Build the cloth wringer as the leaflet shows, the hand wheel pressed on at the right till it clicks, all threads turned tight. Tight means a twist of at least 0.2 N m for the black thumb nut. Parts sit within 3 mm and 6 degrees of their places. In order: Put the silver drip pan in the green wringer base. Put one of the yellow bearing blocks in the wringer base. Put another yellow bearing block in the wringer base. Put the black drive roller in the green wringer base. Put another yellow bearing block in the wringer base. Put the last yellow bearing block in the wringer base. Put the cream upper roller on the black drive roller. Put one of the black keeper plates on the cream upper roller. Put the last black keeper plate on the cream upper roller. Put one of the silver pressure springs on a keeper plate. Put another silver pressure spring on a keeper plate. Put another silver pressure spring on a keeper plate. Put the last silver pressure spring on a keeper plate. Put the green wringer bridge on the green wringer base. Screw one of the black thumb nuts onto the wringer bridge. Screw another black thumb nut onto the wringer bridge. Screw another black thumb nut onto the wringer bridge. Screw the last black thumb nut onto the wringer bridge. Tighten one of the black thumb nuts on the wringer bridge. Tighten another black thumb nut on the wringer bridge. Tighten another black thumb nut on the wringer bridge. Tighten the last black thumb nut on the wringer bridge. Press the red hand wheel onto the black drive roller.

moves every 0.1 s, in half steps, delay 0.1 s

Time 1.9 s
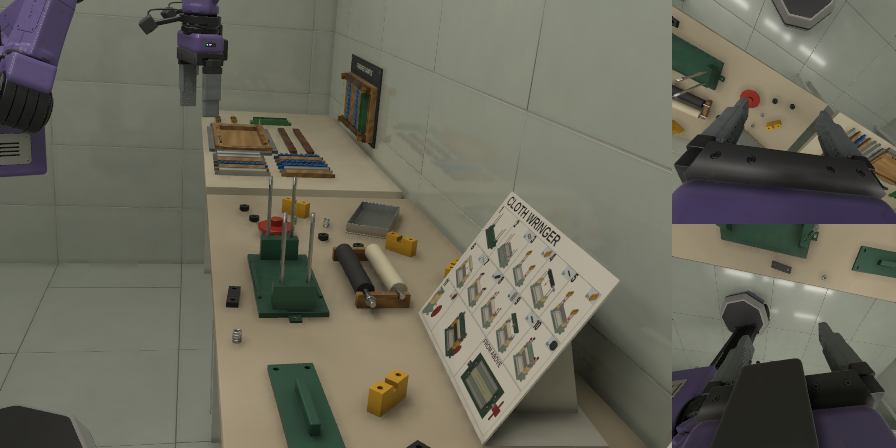C519 R444560561500600500553500415094e373500605 L424561673500600500447500585094e342513687

hold
Le502502508
Le505506519
Le508510531
Le506512531
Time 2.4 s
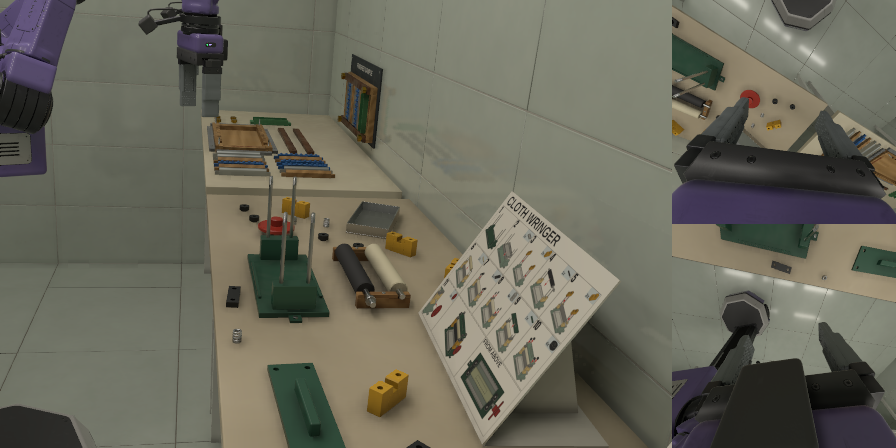C519 R444560561500600500553500415094e373500605 L424561673500600500447500585094e342513688

hold
hold
hold
hold
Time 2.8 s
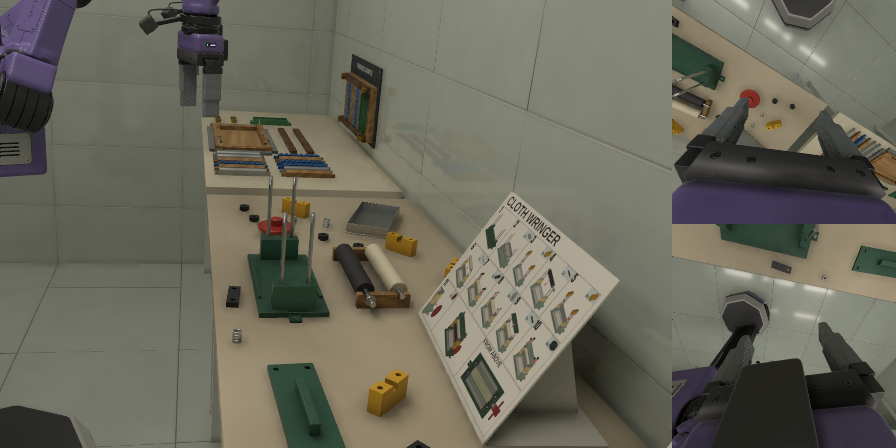C519 R444560561500600500553500415094e373500605 L424561674500600500447500585094e343515692

hold
hold
B500500499
B500500495
B500500486
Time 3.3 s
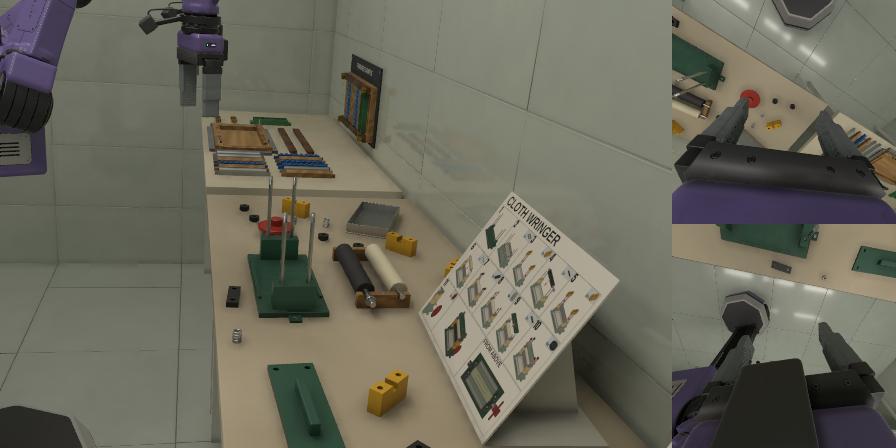C519 R444560561500600500553500415094e373500605 L424561673500600500447500585094e343515692

B500500475
R499500496 B500500465
L501500496 B500500457
B500500449
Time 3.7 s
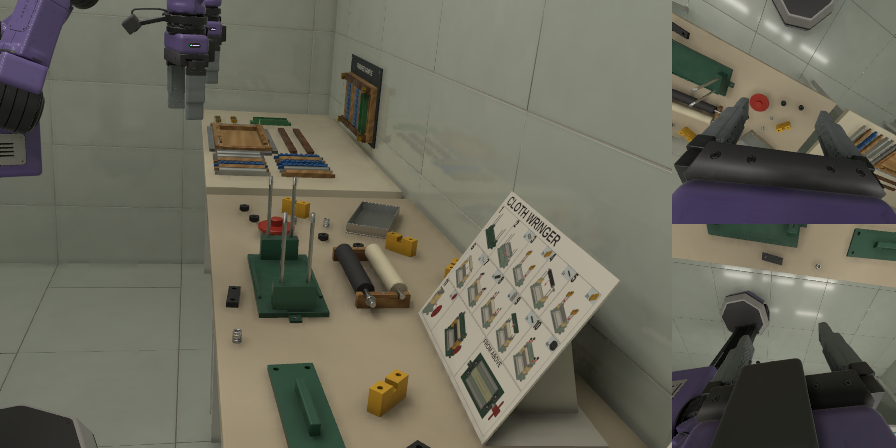C519 R438560550500600500546500411094e372500601 L428561664500600500454500589094e347515690

R498500499 B500500442
R498500499 L500498498 B500500436
B500500430
B500500425
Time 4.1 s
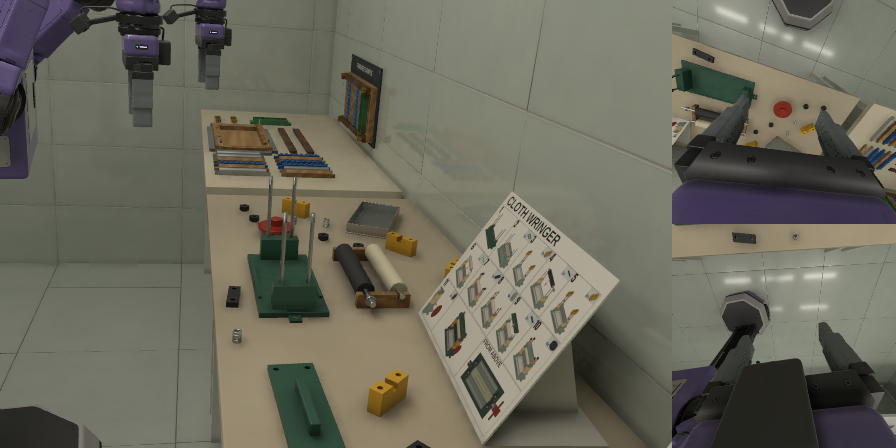C519 R423560528500600500529500404094e367500591 L434561642500600500470500596094e359515682

B500500421
R498500499 L498500499 B500500419
L498500499 B500500418
B500500418
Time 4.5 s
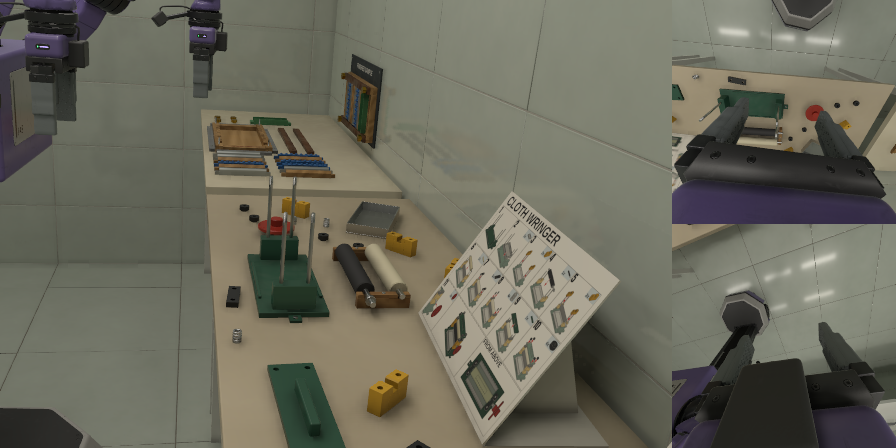C519 R398560504500600500506500400094e359500579 L436561612500600500494500600094e371515669

B500500419
B500500421
B500500425
B500500429
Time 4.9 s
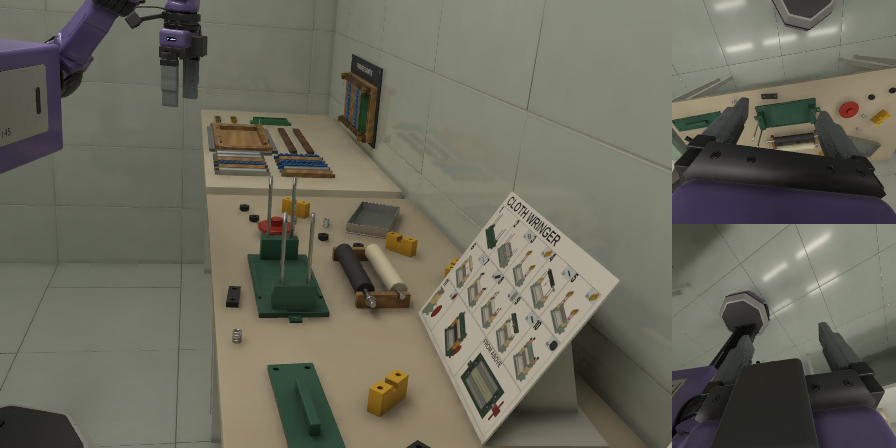C519 R367560486500600500482500402094e347500568 L430561582500600500518500598094e381515653

B500500435
R500498502 B500500442
L501500504 B500500450
R502498501 B500500457
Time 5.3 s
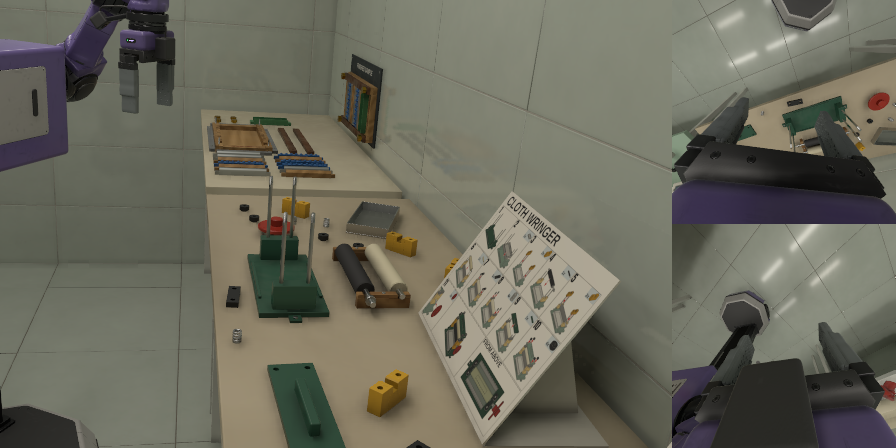C519 R341560477500600500464500407094e336500562 L420561560500600500536500593094e386515638

B500500466
B500500475
R502500501 B500500485
R504500501 L503500503
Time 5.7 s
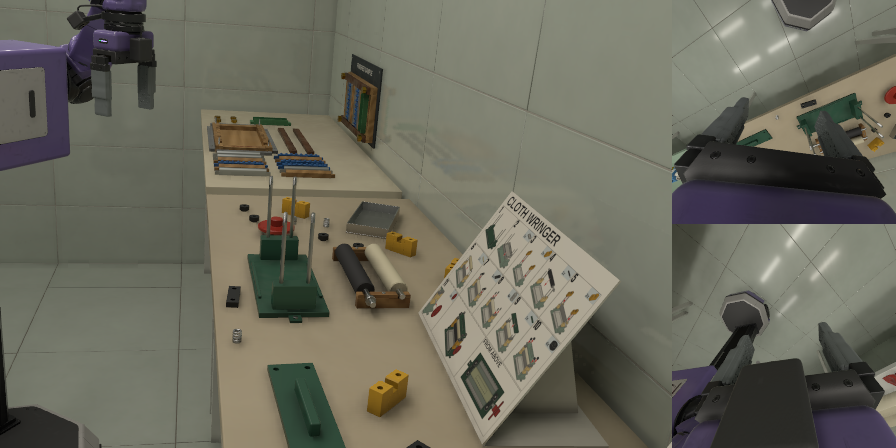C519 R328560475500600500455500411094e329500559 L414561550500600500545500590094e388515630

B505500500
B513500501
B521500501
B529500500
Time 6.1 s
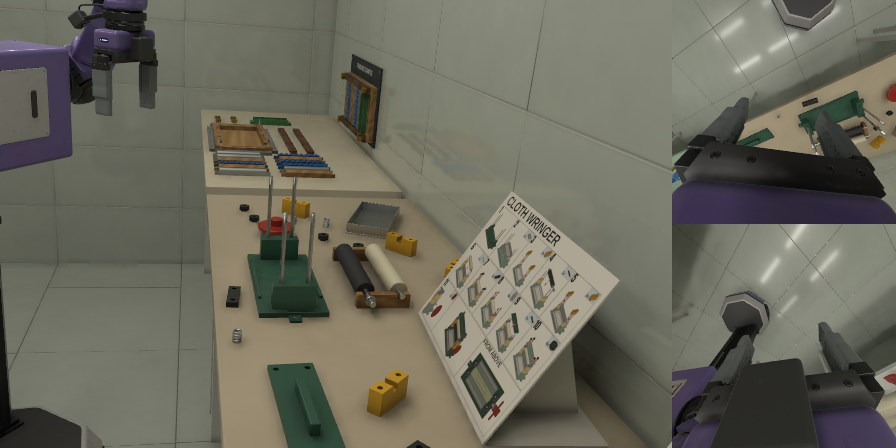C519 R330560474500600500455500411094e331500558 L416561549501600500545500589094e390515629

B537500500
B544500500
B551500500
B557500500
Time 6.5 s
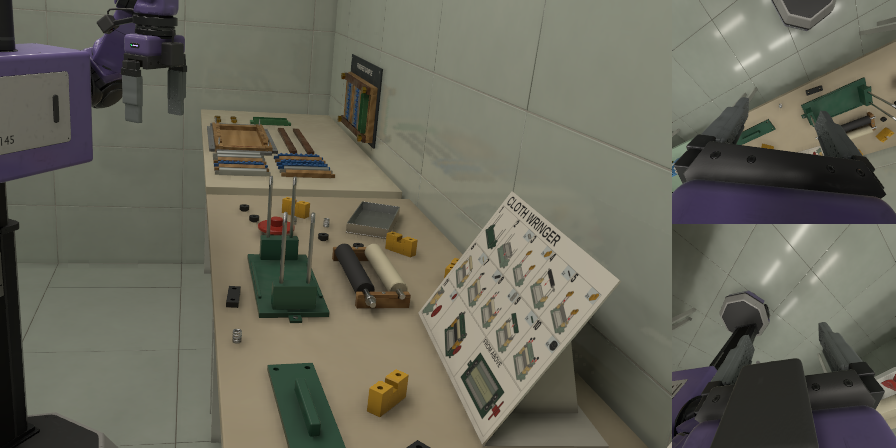C519 R345560466500600500455500411094e344500551 L432561541500600500545500589094e403515622

B561500500
B565500500
B569500500
B571500500
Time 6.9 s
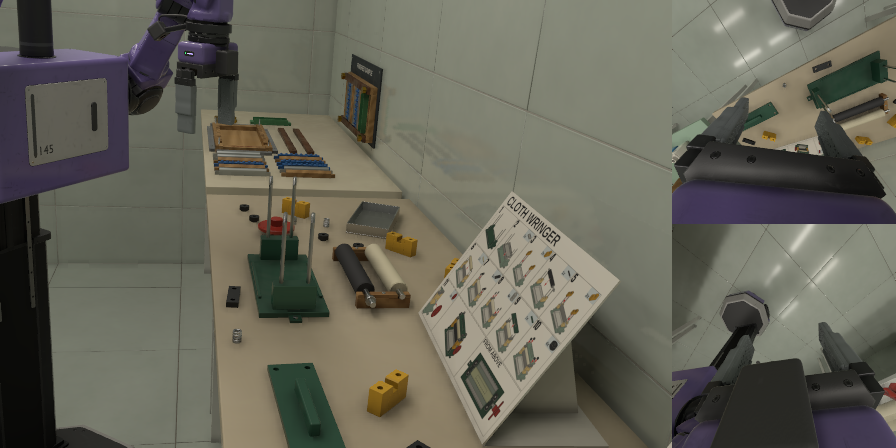C519 R369560454500600500455500411094e368500539 L456561529500600500545500589094e427515610

B571500500
B571500500
B570500500
B568500500
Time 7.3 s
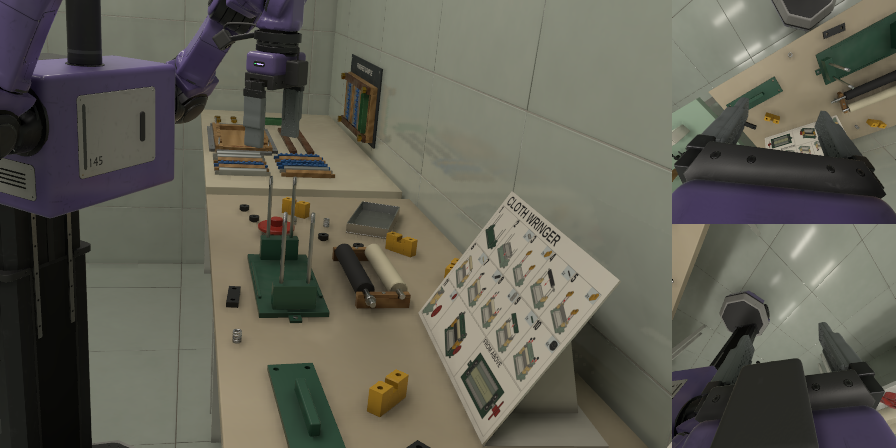C519 R397560440500600500455500411094e395500526 L484561515500600500545500589094e454515596

B565500500
B561500500
B556500500
R497498503 B551500500
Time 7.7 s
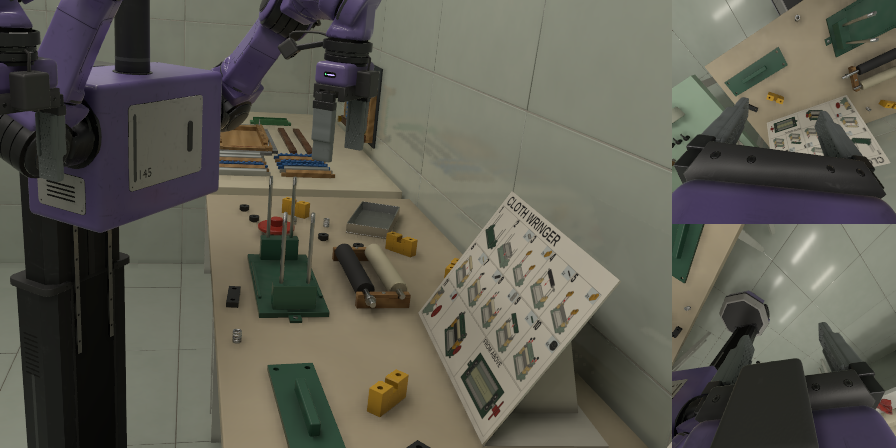C519 R422560427500600500455500411094e420500513 L508561502500600500545500589094e479515583

B544500500
B536500500
B529500500
B521500500
